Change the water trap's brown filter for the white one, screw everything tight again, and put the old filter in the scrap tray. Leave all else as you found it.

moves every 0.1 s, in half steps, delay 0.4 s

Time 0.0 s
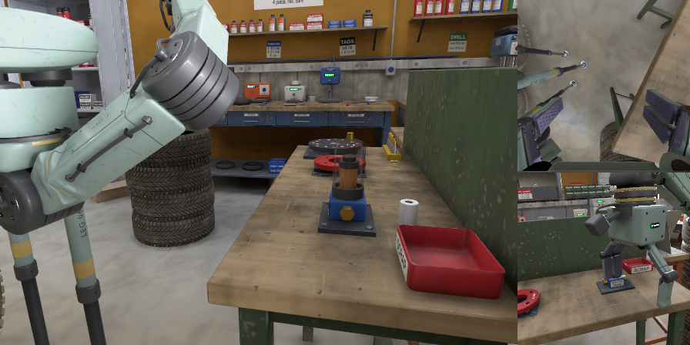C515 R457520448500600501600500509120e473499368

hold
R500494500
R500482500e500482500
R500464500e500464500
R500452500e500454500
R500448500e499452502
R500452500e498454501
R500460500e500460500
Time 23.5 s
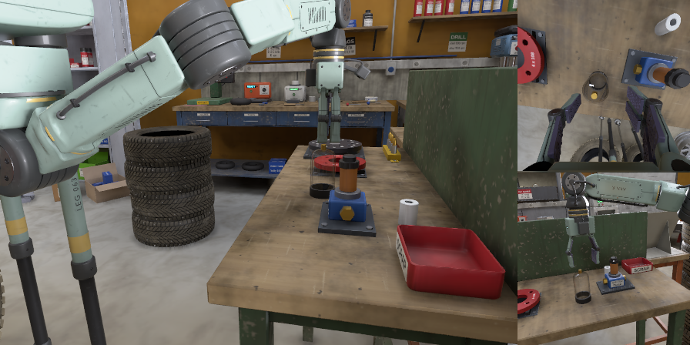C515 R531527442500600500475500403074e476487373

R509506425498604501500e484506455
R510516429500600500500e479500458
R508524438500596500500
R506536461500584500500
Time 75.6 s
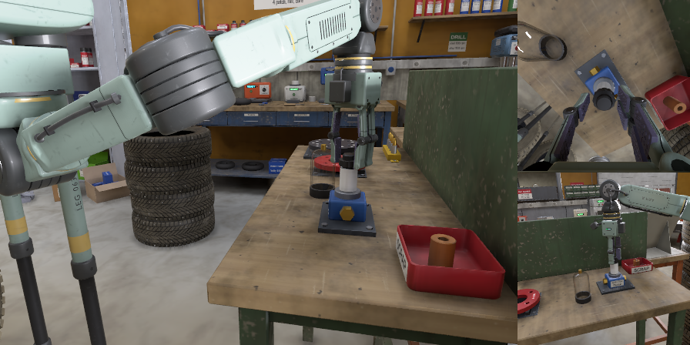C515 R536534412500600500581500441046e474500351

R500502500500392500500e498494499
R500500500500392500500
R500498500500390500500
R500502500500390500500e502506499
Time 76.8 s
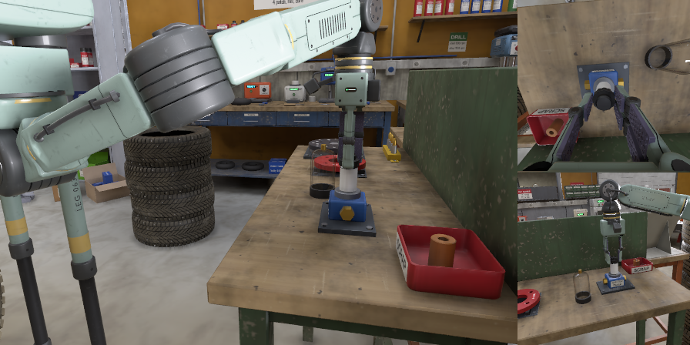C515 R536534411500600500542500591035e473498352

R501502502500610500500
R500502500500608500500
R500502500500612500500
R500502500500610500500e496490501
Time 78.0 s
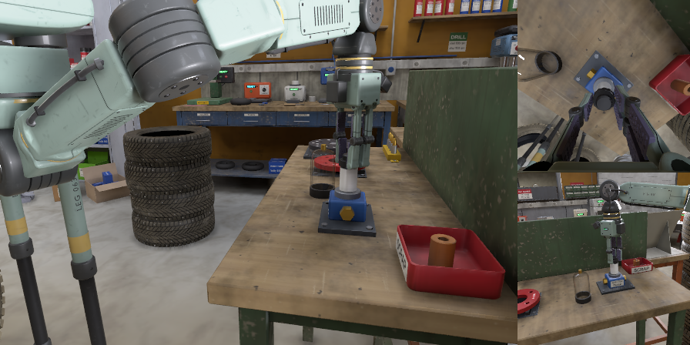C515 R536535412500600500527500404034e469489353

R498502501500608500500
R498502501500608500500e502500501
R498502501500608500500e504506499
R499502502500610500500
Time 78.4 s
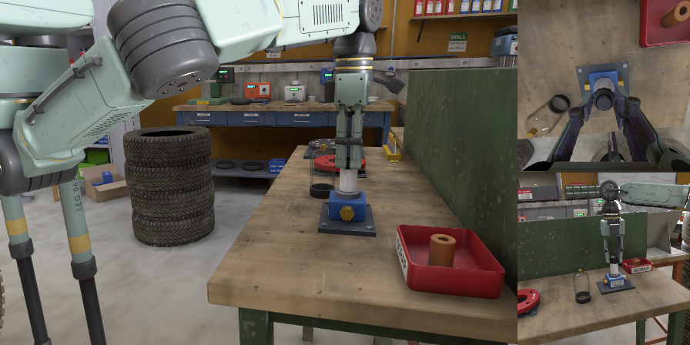C515 R536535412500600500449500414034e469490352

R499502502500608500500e502504499
R499502502500610500500
R499502502502600499512
R499502502502566499500e496494501
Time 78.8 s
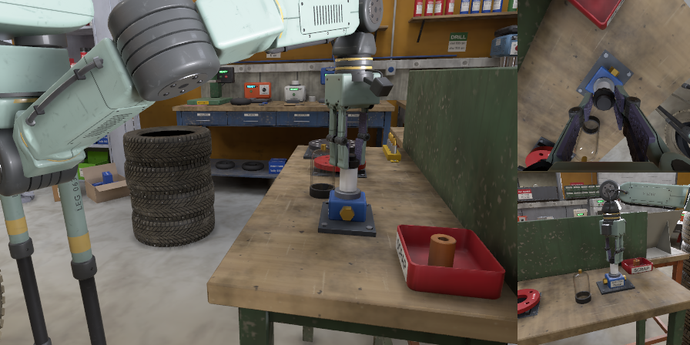C515 R536535411500600500402500479034e469489353

hold
hold
R499498498500500500500
hold
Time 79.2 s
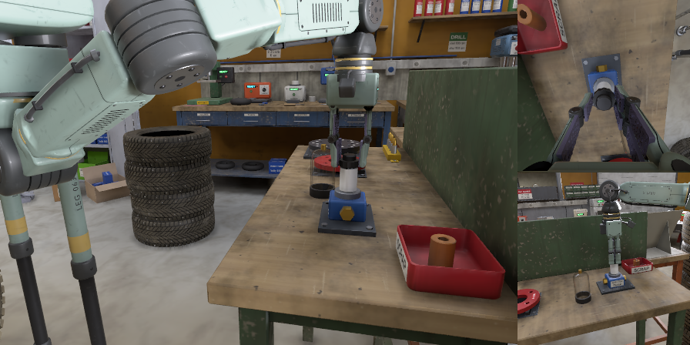C515 R535535412500600500411500545038e469488353

hold
hold
R500500500500454500500
R500500500500408500500
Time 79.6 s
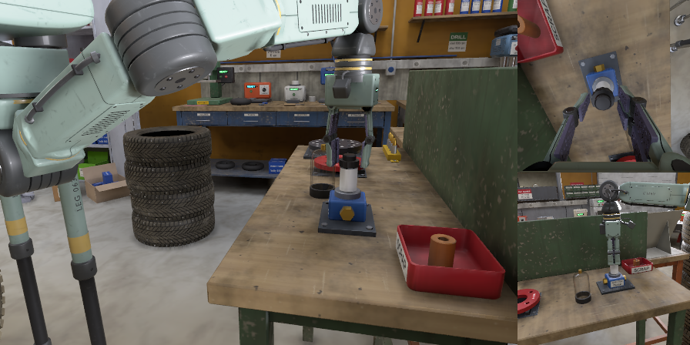C515 R535535412500600500411500546046e469488353

R502500501500390500500
R502502499500390500500
R500500500500392500500
R498500501500390500500
R500500500500390500500
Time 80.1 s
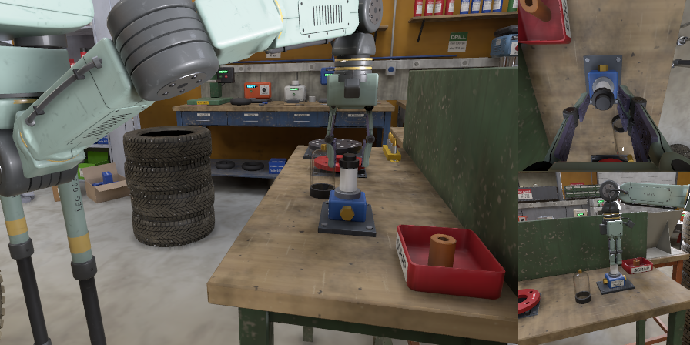C515 R536535412500600500400500504046e470492352

R500502500500390500500
R500500500500390500500
R501500502500390500500
R500500500500392500500
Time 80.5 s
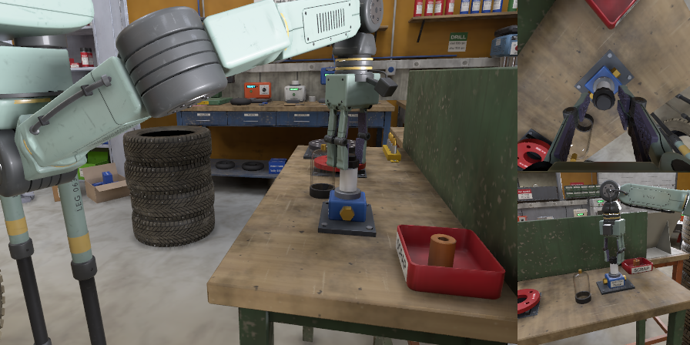C515 R536535412500600500428500430046e472496352

R500500500500392500500e500500500
R500500500500392500500
R500500500500392500500
R500502500500392500500e500498500
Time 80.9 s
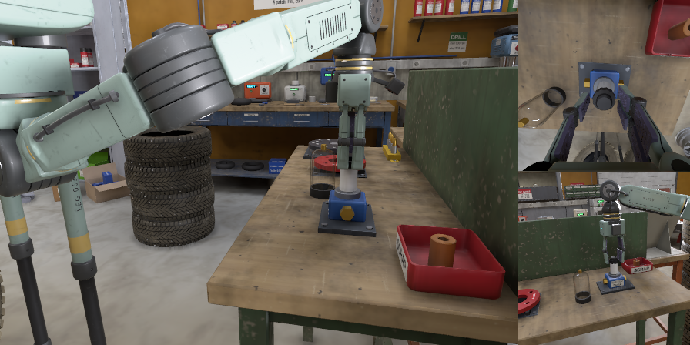C515 R536535412500600500503500400046e473500352

R500500500500390500500e496488499
R500498500500388500500
R500500500500390500500
R500502500500392500500e498496499
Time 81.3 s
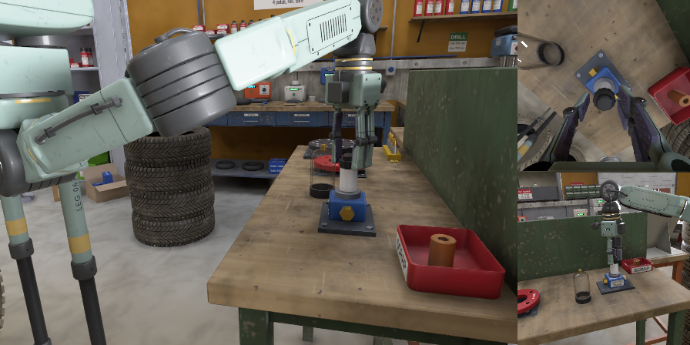C515 R536535412500600500574500433046e474500352

R500500500500392500500
R499498498500392500500
R500500500500390500500e502506499
R500502500500390500500e496488501
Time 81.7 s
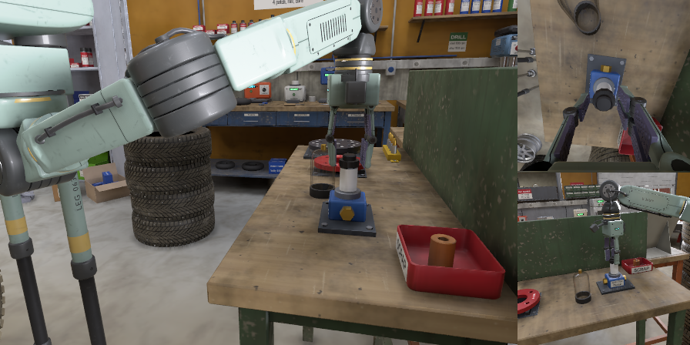C515 R536535412500600500600500510046e473500352

R500500500500398500483
R500498500500438500500
R500500500500488500500
R500500500500544500500
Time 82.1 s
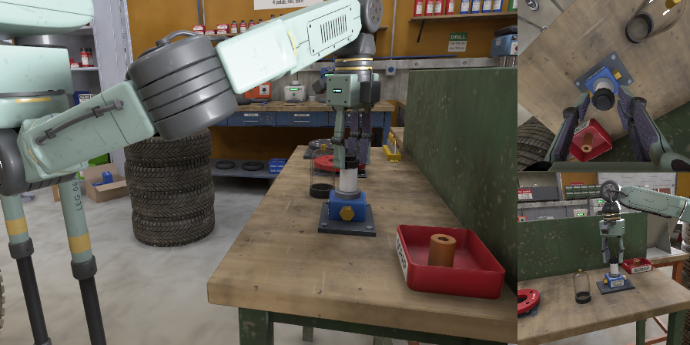C515 R536535412500600500561500579046e473500352

R501500502500588500500
R501500502500606500500
R501500502500610500494
R501500502500610500500
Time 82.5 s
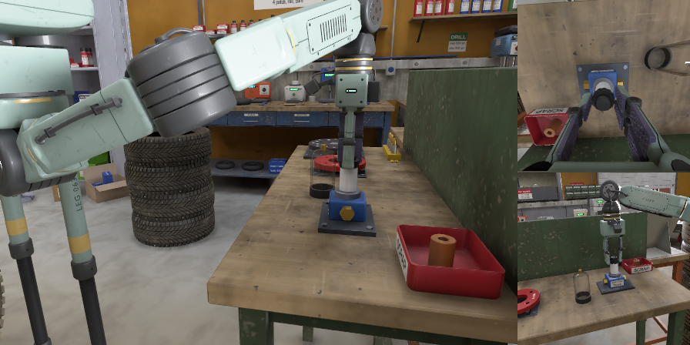C515 R536535411500600500534500594035e473499351

R501500502500608500500
R500500500500610500500
R500500500500610500500
R500500500500608500500
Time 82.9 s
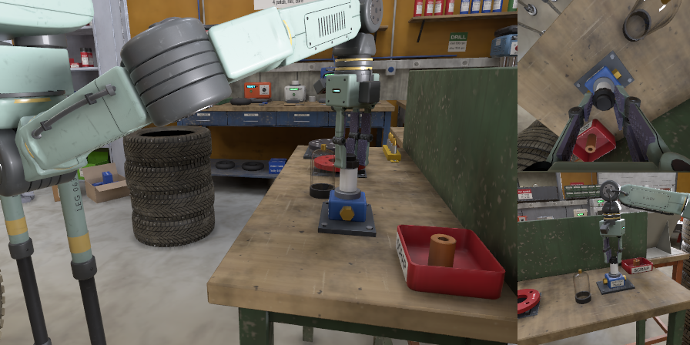C515 R536535412500600500590500543034e472495352

R501500502500610500500e497490503
R500500500500610500500
R500502500500610500500e499492502
R500502500500608500500e504506499
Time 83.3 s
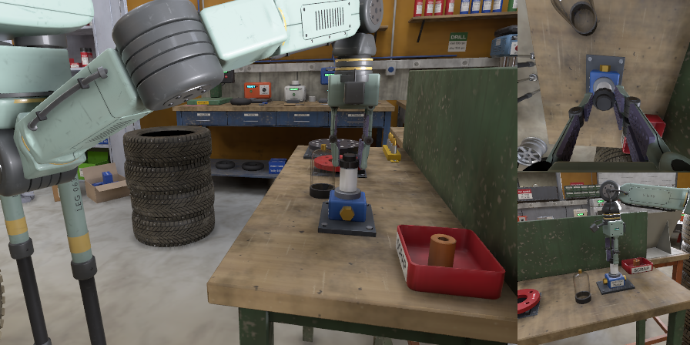C515 R536535412500600500593500464034e470491352

R500502500500610500500
R500502500500610500500e504506499
R500502500500610500500
R498502501500612500500e501498502
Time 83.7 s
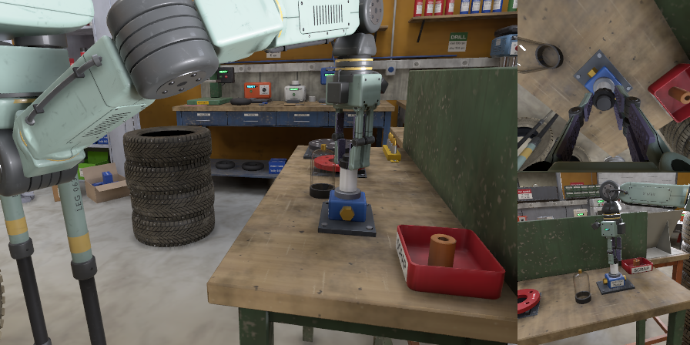C515 R536535412500600500538500407034e469490352

R498502501500608500500e504508499
R498502501500608500500
R499502502500610500500e501500502
R499502502500608500500e502506499
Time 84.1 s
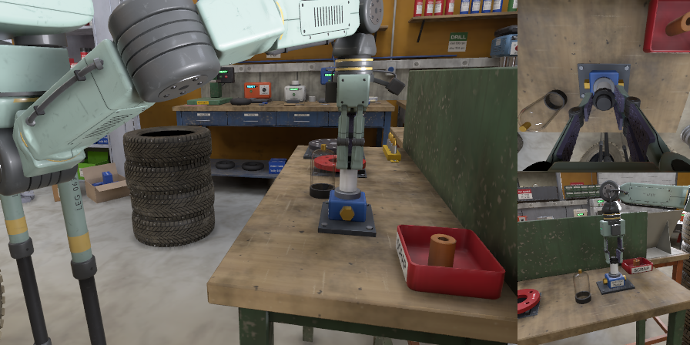C515 R536535412500600500457500410034e469489352

R499502502500608500500
R499502502500608500500
R499502502502600499512
R499502502502564499500
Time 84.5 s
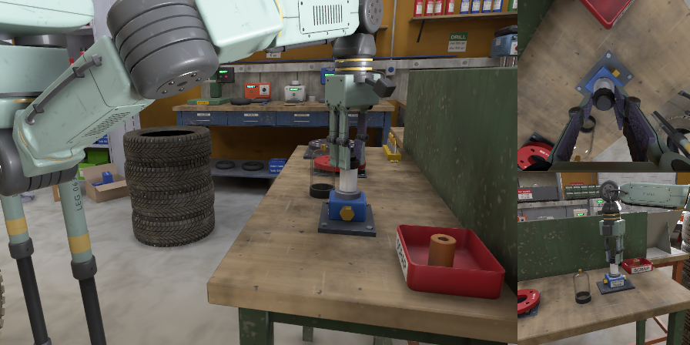C515 R536535412500600500405500469034e469490352

R500500500500512500500
R501498498500456500500
R500500500500412500500
R500502500500392500500
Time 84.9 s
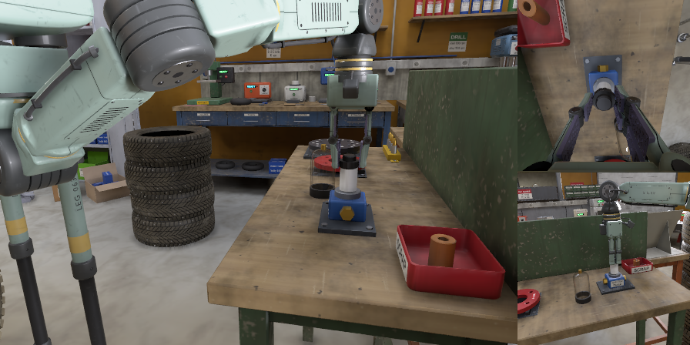C515 R536535412500600500409500542037e468486353

R500500500500392500500
R500498500500392500500e514530496
R500500500500390500500
R500502500500390500500
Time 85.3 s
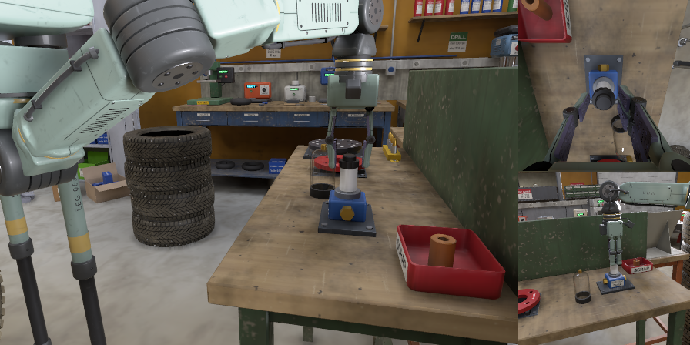C515 R536535412500600500400500503046e469489352

R500500500500390500500
R501500502500390500500
R500500500500390500500
R500502500500390500500
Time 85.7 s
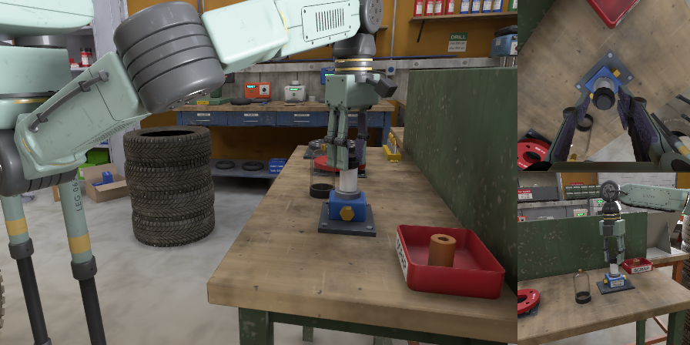C515 R536535412500600500428500430046e471495352

R500500500500390500500
R500500500500394500500e502504499
R500500500500392500500e498494499
R500500500500390500500
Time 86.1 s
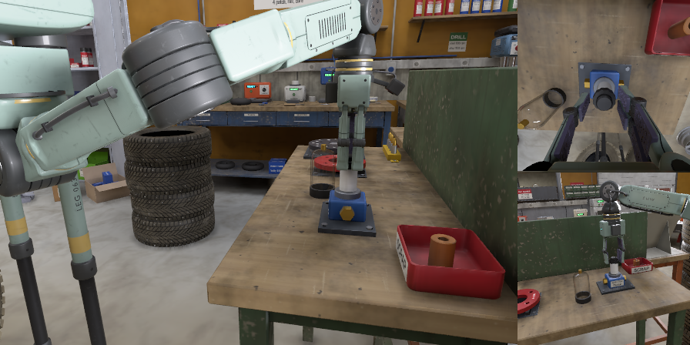C515 R536535412500600500503500400046e473499351

R500500500500392500500
R500500500500390500500e498496501
R500500500500390500500
R500498500500390500500
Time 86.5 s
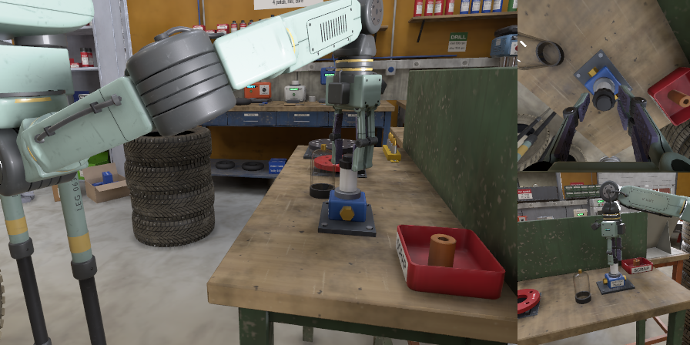C515 R536535412500600500574500433046e473500352

R500500500500392500500e502504499
R500502500500394500500e493486498
R500500500500390500500
R500500500500390500500
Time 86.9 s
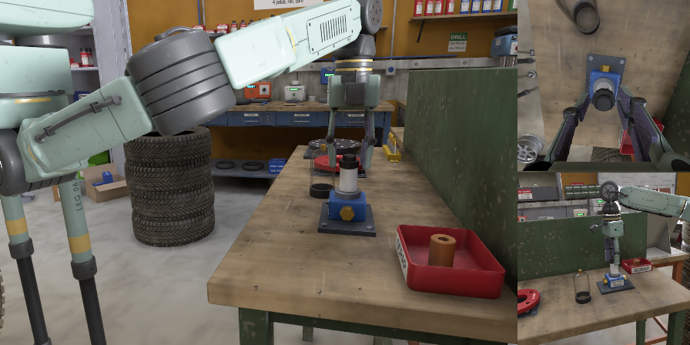C515 R536535412500600500600500508046e474501352

R500500500500396500500e502506499
R500500500500436500500
hold
hold
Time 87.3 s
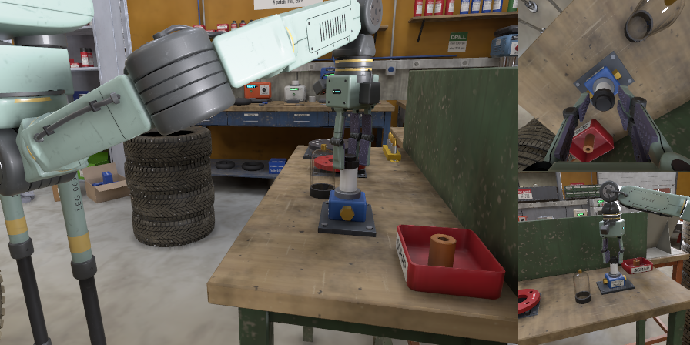C515 R536535412500600500563500578046e474501352

R500500500500500500481
R499500498
hold
hold
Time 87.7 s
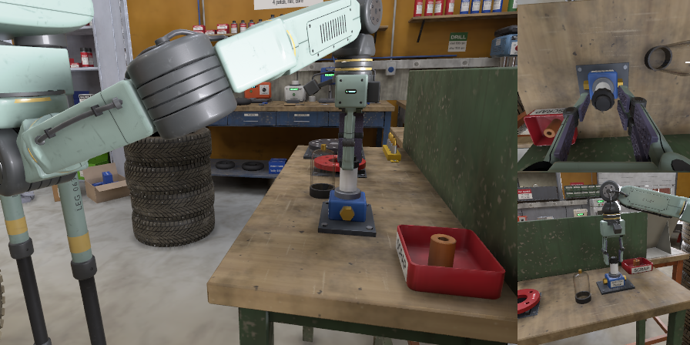C515 R536535412500600500529500596046e474501352

hold
hold
hold
hold
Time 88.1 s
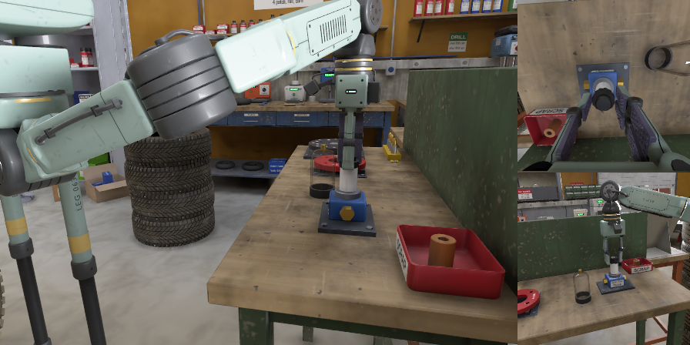C515 R536535412500600500529500596035e474501351

hold
R501500502500500500504
hold
hold
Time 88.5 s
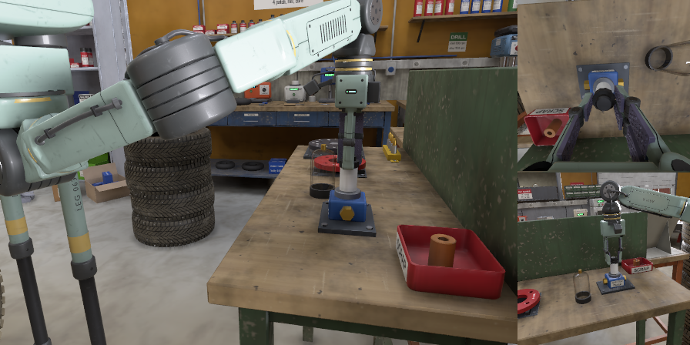C515 R536535412500600500529500596034e474501351

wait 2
R501500502500542500500
R501500502500584500500
R501500502500600500500
R501500502500602500500
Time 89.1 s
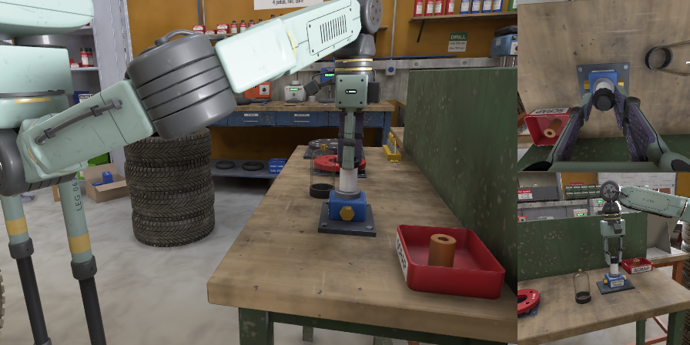C515 R536535412500600500529500596034e474501351

R501500502500600500500
R500500500500602500500
R500500500500602500500e488472503
R500500500500602500500
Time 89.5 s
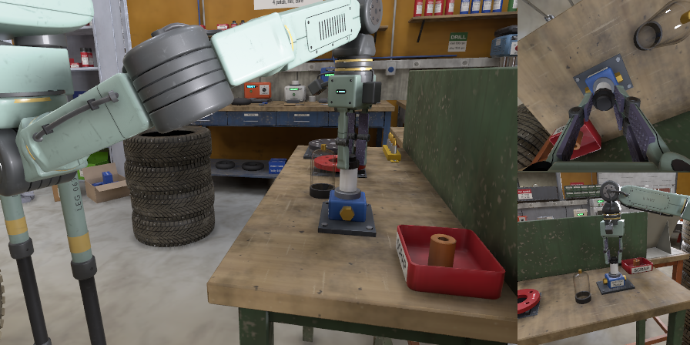C515 R536535412500600500577500564034e472497351

R500500500500602500500
R500500500500602500500
R500502500500602500500e501498502
R500502500500602500500
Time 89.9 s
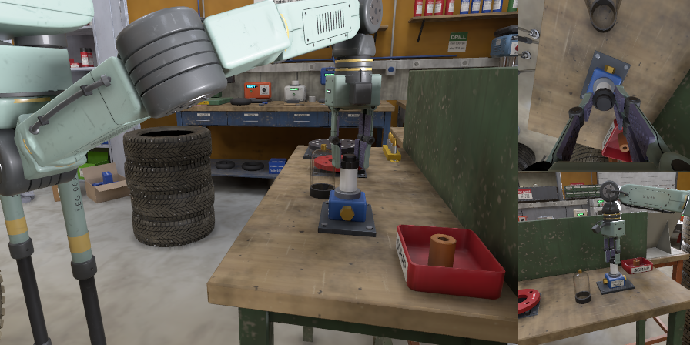C515 R536535412500600500600500494034e470492352

R500502500500600500500e500498500
R500502500500602500500e504508499
R498502501500602500500
R498502501500602500500e502502499
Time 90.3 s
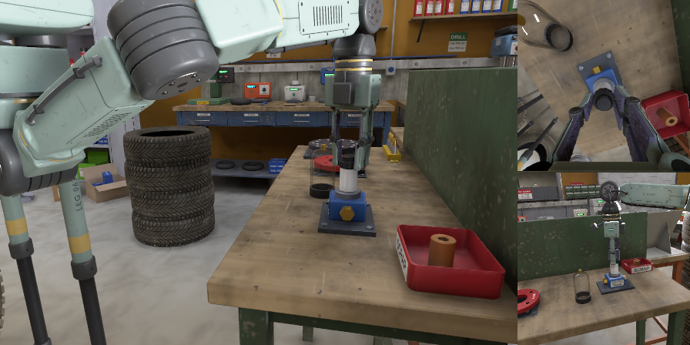C515 R536535412500600500568500427034e469490352

R498502501500602500500e503508497
R498502501500600500500
R499502502500600500500e501498502
R499502502500600500500e502504499
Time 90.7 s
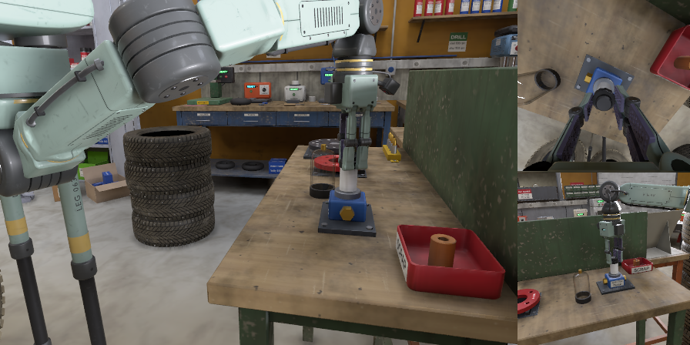C515 R536535412500600500499500400034e469490352

R499502502500590500500
R499502502500584500500
R499502502500570500500e501508498
R499500502502560499500
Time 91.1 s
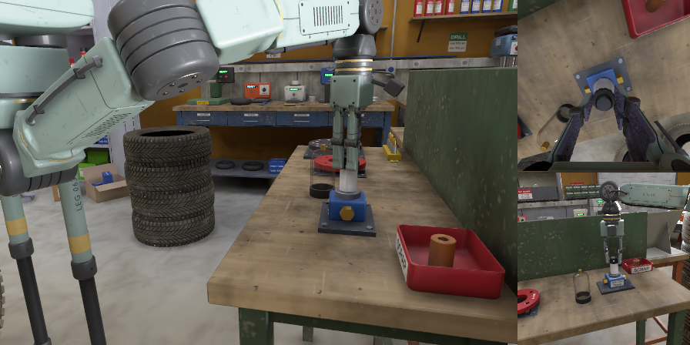C515 R536535411500600500431500428034e470490352

R501500502502550501500e501506498
R500500500500538500500
R500500500500522500500
hold
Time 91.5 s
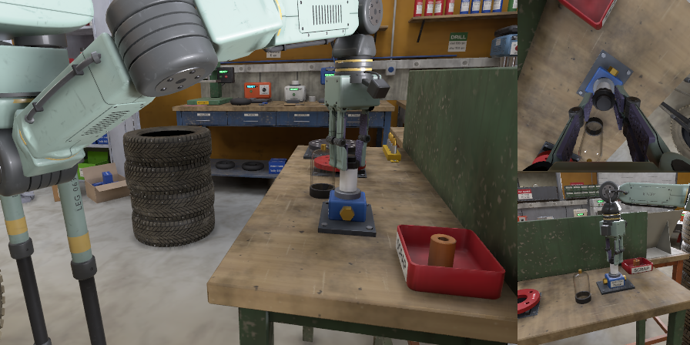C515 R536535412500600499403500476035e469490352

hold
hold
hold
R499500502500502500522
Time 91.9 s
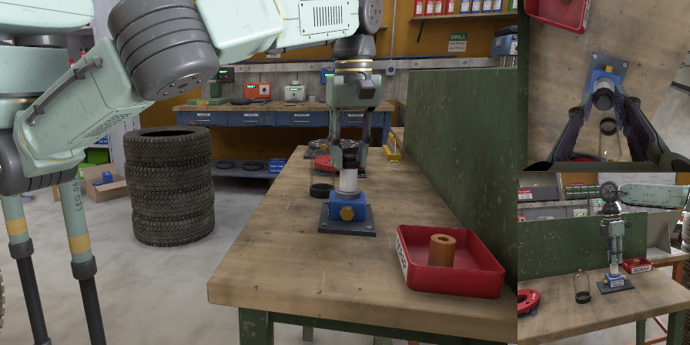C515 R536535412500600500400500498034e469490352

hold
hold
hold
hold
hold
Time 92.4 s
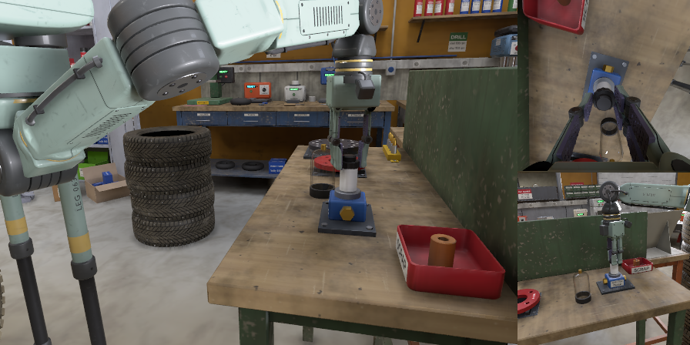C515 R536535412500600500400500499039e469490352

R501494498500492500500
R499482498500478500500
R500468506500456500500
R497456521500432500500
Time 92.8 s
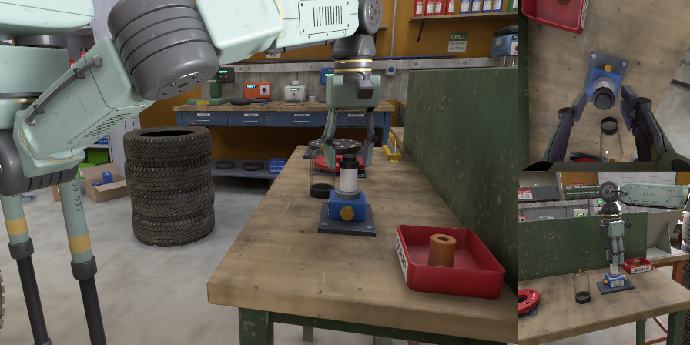C515 R536535412500600500400500499056e469490352

R495458543500410500524
R491470567500396500500
R489482584500386500500
R488494588500388500500
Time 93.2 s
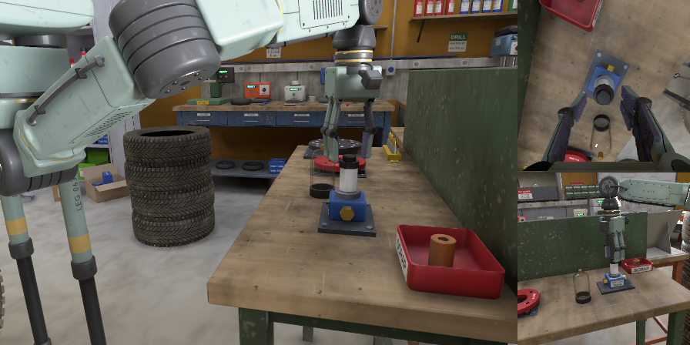C515 R535529414500600500405500468056e470489355

R489502590500384500500
R488508588500386500500
R490514579500396500500
R492520564500412500500
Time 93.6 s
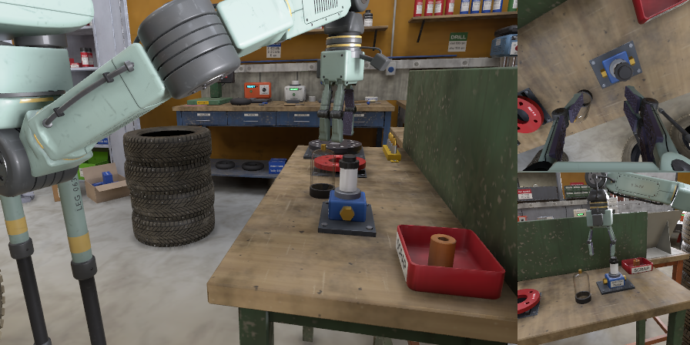C515 R533524430500600500458500409076e476491365

R495524543500434500500
R497522521502458499500
R498514507502476499500
hold
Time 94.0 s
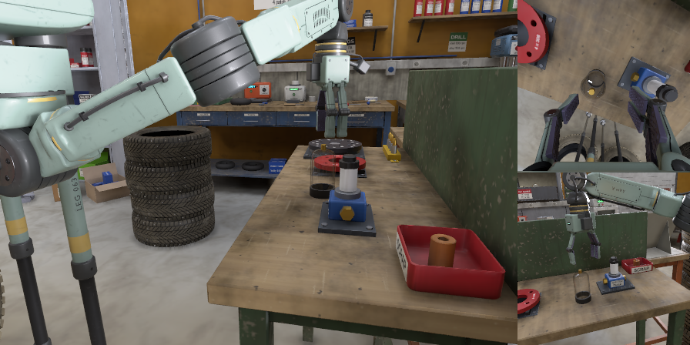C515 R531527447499600499532500405080e481494377

hold
hold
hold
hold
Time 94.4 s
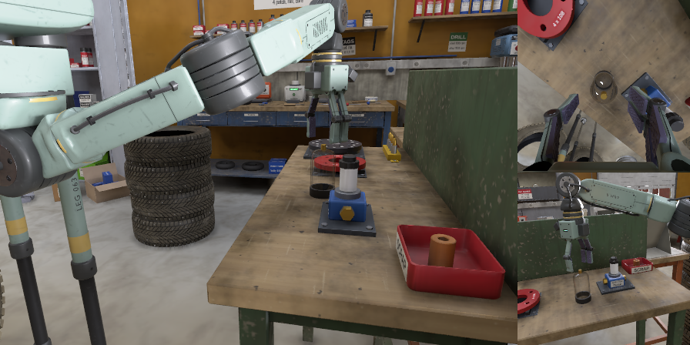C515 R531530449500600500552500414080e482497378

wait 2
R500514500500488500494e505516497
R500532500500472500500
R500558500500450500500
R498572499500434500500e503522479
R498574499500432500500e501520479
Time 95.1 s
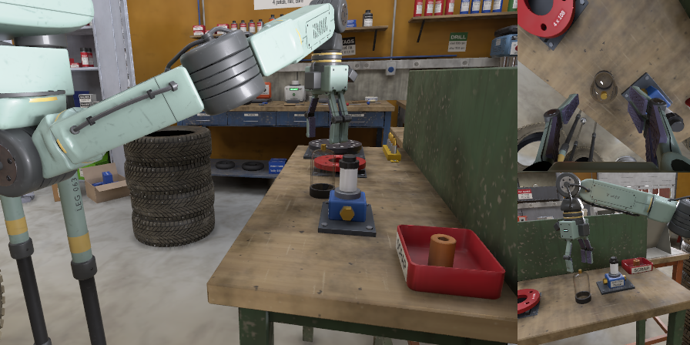C515 R530531449500600500554500416080e483498378

R500564500500440500500
R500546500500458500500
R499530498500474500475
R500512500500488500500
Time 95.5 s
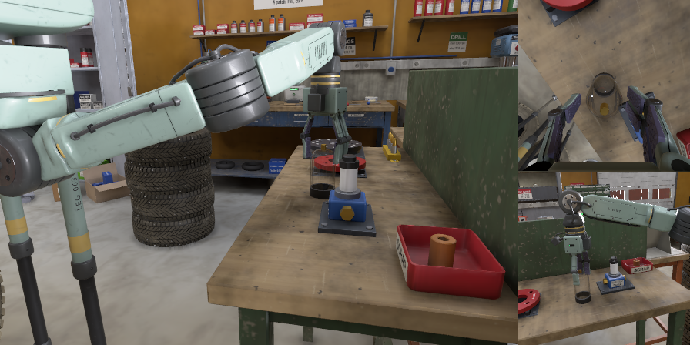C515 R530545449500600500585500447074e484504374

hold
hold
hold
hold
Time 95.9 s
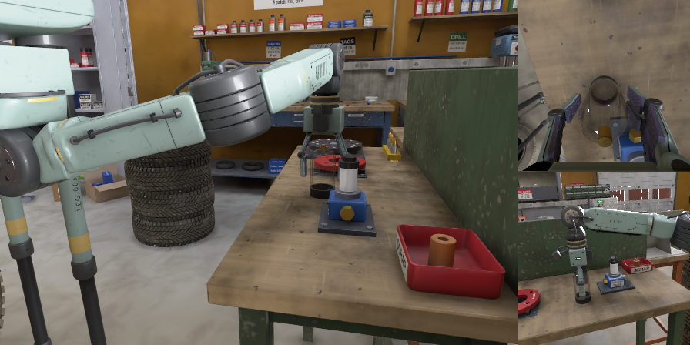C515 R530553449500600500595500467071e485508373

hold
R500498500502500499492
hold
R500500500500500500500
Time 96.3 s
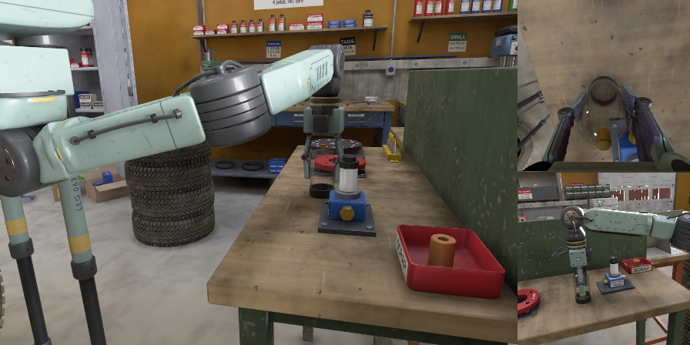C515 R530553449500600499595500467056e485508373

hold
R500500500
hold
hold
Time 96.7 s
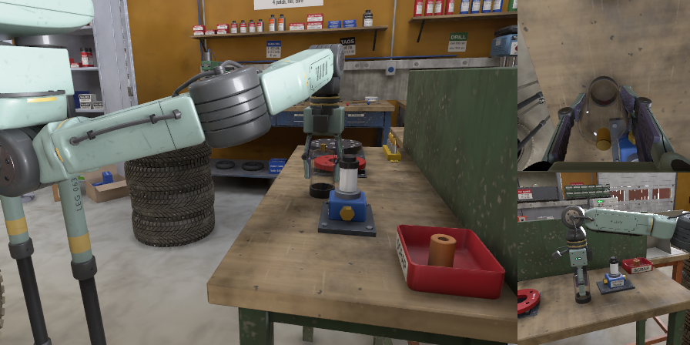C515 R530553449500600500595500467056e485508373

hold
R500486500500490500500
R499468498500474500500
R501444489500444500500
R503428481500418500500
R504420468500400500500e486458493
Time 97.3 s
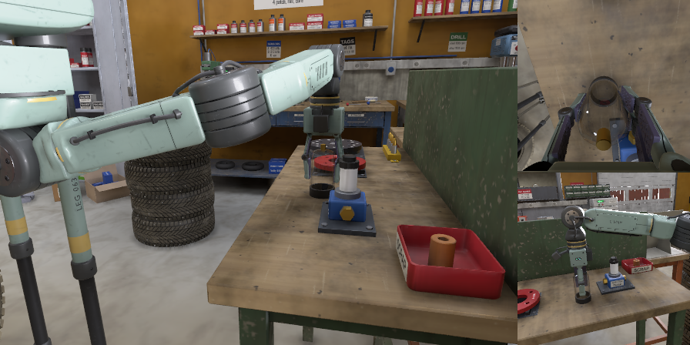C515 R530552449500600500595500468056e484507373

R507418455500390500500e479450485
R508422444500388500500
R508426438500386500500
R511434431498386501500
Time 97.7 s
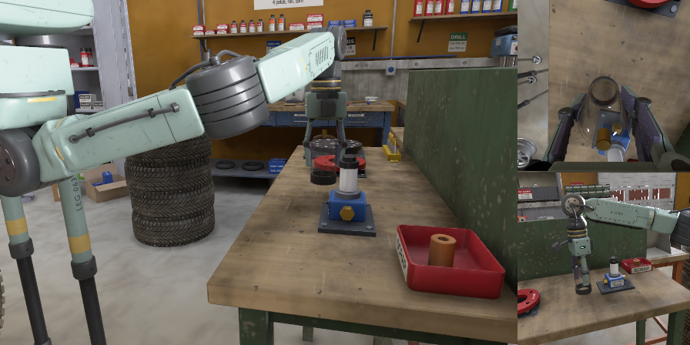C515 R531540446500600500599500515056e483501373

R511440423498386501500
R510454421500390500500e477476467
R512466420500394500500e476480463
R509488433498410499500
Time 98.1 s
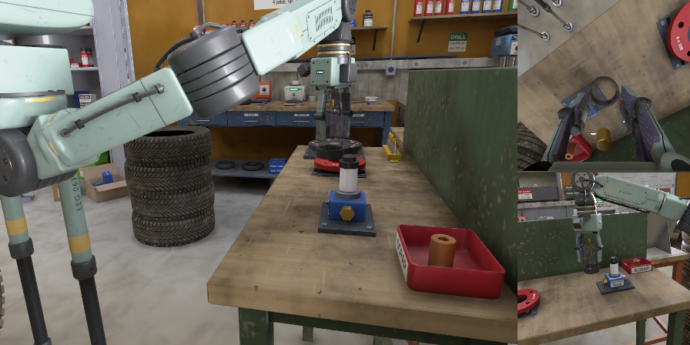C515 R532523434500600501555499584056e479495368

R508510450498428499500
R505522472498450501500
R501518489501470502500
R499510498500484500500
